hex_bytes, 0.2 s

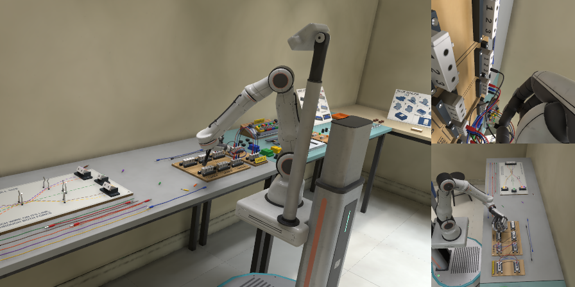R 133 662 2008, 74 36 56, -60 0 80, 0, tips 25 55 154, 27 76 157, 10 64 89, -14 61 79, -31 60 72. Base. Camera 785, 4 31 95, 99 -12 0

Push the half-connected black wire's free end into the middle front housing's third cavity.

8E37F5894800800800FFF7FE7C18267FC84A833800800800800800800800800800800800800
